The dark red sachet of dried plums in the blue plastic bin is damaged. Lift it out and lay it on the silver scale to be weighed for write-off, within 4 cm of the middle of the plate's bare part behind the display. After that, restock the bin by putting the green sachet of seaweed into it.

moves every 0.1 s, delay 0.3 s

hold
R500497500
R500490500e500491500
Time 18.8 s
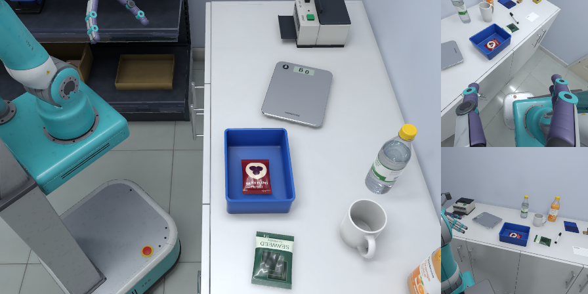C553 R442644431542568439428484432106t500437622i510562623m490562623e388605407

R500483500e500482500
R500481500e500478500
R500486500e500484500
hold
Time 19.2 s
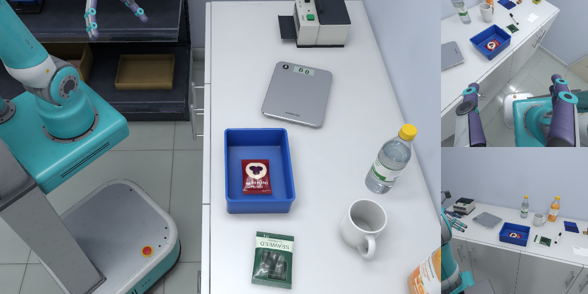C553 R442641431542568439428484432106t500437622i510562623m490562623e388604407

hold
hold
hold
R502500499t500501500i500499500m500499500
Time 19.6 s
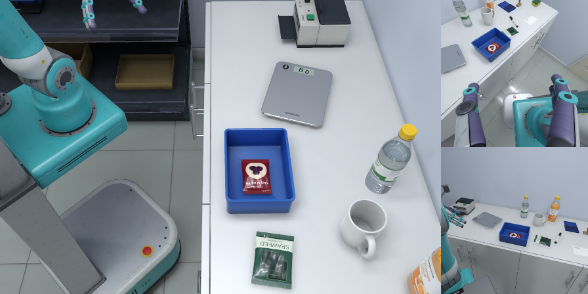C553 R442636431542568439428484432106t500437622i510562623m490562623e388598407

R508505495501502500500t500509500i500491500m500491500
R516511490502503501500t500512500i500488500m500488500
R525516484503505501500t500511500i500489500m500489500
R532520480504506501500t500502500i500499500m500499500
R538524477505507501500t500510501i500493501m500493501
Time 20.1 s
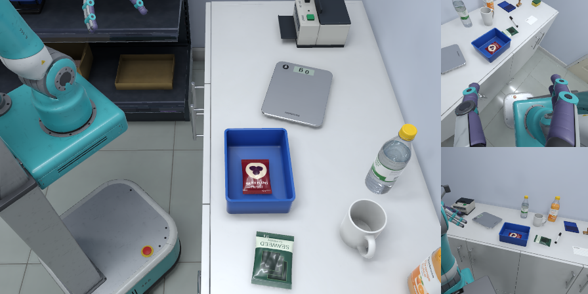C553 R443637430541568439428484433106t500439623i510560624m490560624e387598407

R541526475505508501500t500500499i500498499m500498499
R542527474505508501500t500501499
R542527474505508501500t500502500i500498500m500498500
R542527474506508500500t500516501i500489501m500489501
